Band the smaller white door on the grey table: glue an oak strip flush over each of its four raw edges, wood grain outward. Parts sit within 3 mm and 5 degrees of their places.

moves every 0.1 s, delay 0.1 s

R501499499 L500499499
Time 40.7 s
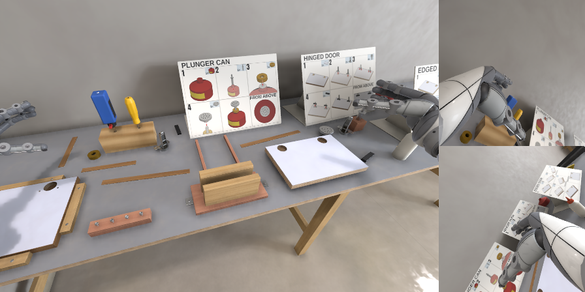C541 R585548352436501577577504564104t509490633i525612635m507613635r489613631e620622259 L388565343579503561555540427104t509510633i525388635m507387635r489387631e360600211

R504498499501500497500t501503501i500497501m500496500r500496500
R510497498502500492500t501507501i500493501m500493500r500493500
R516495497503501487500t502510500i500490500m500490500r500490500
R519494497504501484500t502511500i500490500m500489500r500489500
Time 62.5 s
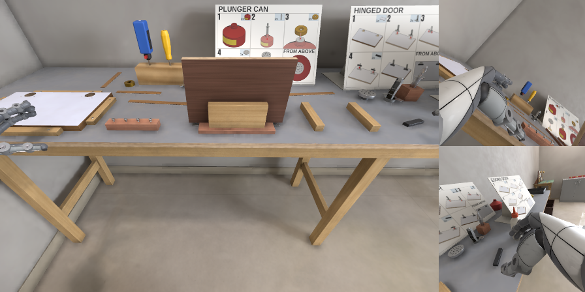C541 R643558354497572570598488516069t512508634i524593636m507594636r489594631e654537235 L388564343579503561555540427104t509510633i525388635m507387635r489387631e360600211

R548509487506515506500
R543508488505514505500
R533506490504511504500
R521504493502507502500
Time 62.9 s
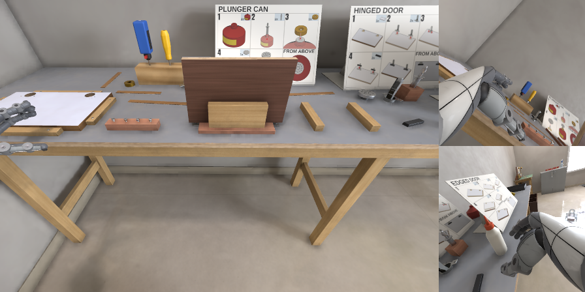C541 R667563349508565575600498491069t512508634i524593636m507594636r489594631e652532228 L388564343579503561555540427104t509510633i525388635m507387635r489387631e360600212

hold
R501500499500501500500
hold
R500499499
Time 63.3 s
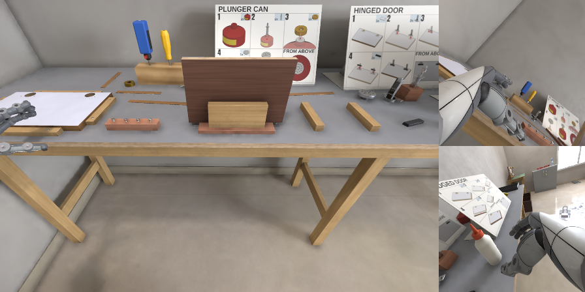C541 R673564347512564576599500485069t512508634i524593636m507594636r489594631e652532227 L388564343579503561555540427104t509510633i525388635m507387635r489387631e360600211

R501500504
R502502513
R503504519
R504505521
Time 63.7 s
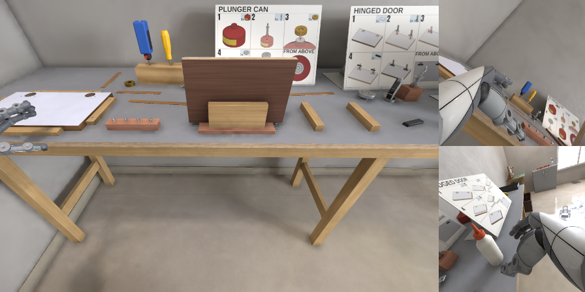C541 R674564349512564576599500485069t512508634i524593636m507594636r489594631e653536230 L388564343579503561555540427104t509510633i525388635m507387635r489387631e360600212

R504505522
R503504522
R503504521
R503504518
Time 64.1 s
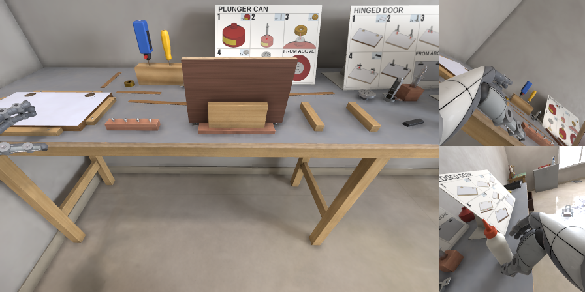C541 R675567359511565576599501485069t512508634i524593636m507594636r489594631e654546241 L388564343579503561555540427104t509510633i525388635m507387635r489387631e360600211

R502502513
hold
hold
R500499498500500499500
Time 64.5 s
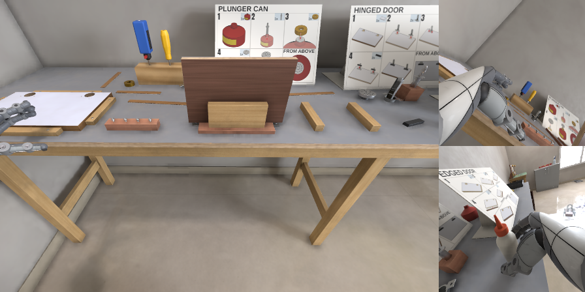C541 R676568366511564576599501485069t512508634i524593636m507594636r489594631e653550246 L388564343579503561555540427104t509510633i525388635m507387635r489387631e360600211

hold
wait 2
R499499499
R499499500
hold
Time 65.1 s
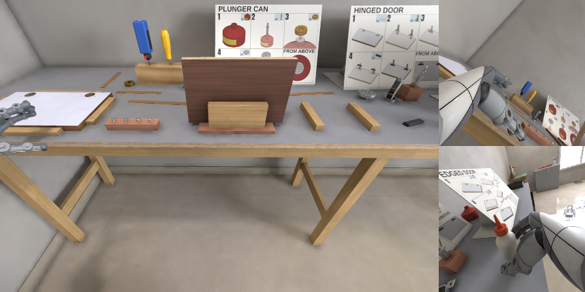C541 R676568366512564576599500485069t512508634i524593636m507594636r489594631e653550246 L388564343579503561555540427104t509510633i525388635m507387635r489387631e360600211

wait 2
Rt500503500i500497500m500496500r500496500
Rt501504500i500496500m500495500r500495500
Ri500496500m500495500r500495500
Rt501504500i500496500m500495500r500495500
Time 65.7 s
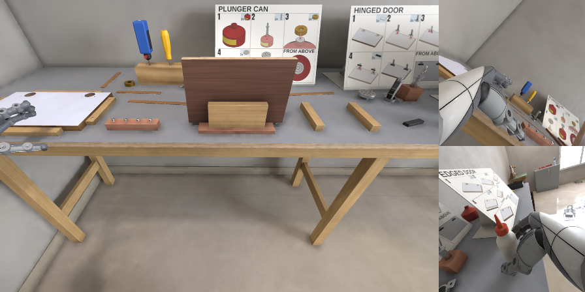C541 R676568366512564576599500485066t512509634i524592636m507592636r489592631e653550247 L388564343579503561555540427104t509510633i525388635m507387635r489387631e360600211

Rt501504500i500495500m500495500r500495500
Rt501504500m500495500r500495500
Rt501504500i500495500m500495500r500495500
Rt501504500i500495500m500494500r500495500
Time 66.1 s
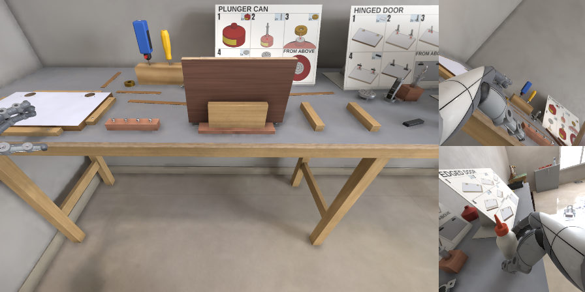C541 R676568366512564576599500485054t513515634i524586636m507585636r489585631e653550247 L388564343579503561555540427104t509510633i525388635m507387635r489387631e360600211

Rt501504500i500495500m500495500r500495500
Rt501504500i500495500m500494500r500495500
Rt501504500i500494500m500494500r500495500
Rt501504500i500494500m500500499r500495500
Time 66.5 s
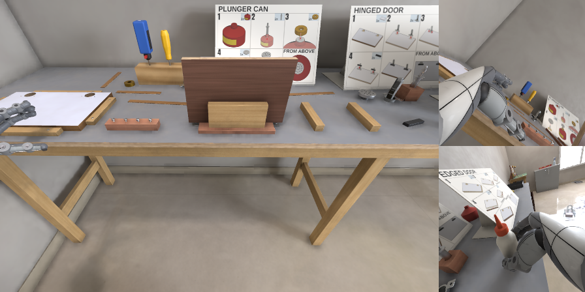C541 R676568366512564576599500485045t513519634i524580636m507579636r489580631e653550247 L388564343579503561555540427104t509510633i525388635m507387635r489387631e360600211

Rt500499500i500494500r500495500
Rt500501500i500499500m500498500r500495500
Rt501513498i500493498m500494499r500496500
Rt502525494i499488496m499491498
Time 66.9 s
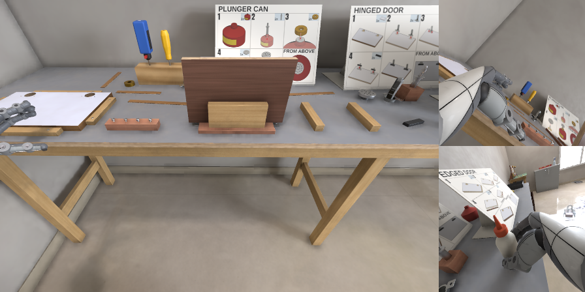C541 R676568366512564576599500485041t513519634i525575636m507578635r489573631e653550247 L388564343579503561555540427104t509510633i525388635m507387635r489387631e360600211

Rt502524495
Rt502524495i499487497m500492498r500498500
R500493499t502523495m500491498
R499484499t502524494
